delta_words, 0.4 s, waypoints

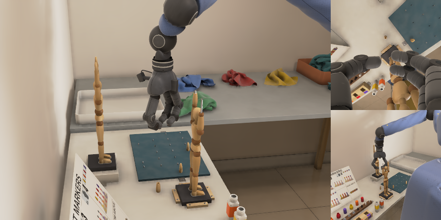R -2 475 1010, 0 100 0, 56 0 83, 16, tips 0 -20 159, 15 19 160, -15 18 160. Camera 709, 1 39 92, 100 -2 0

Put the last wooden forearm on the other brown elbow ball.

R left 3 down 168 near 1 tipleft 1t500500500i500500500m500499500
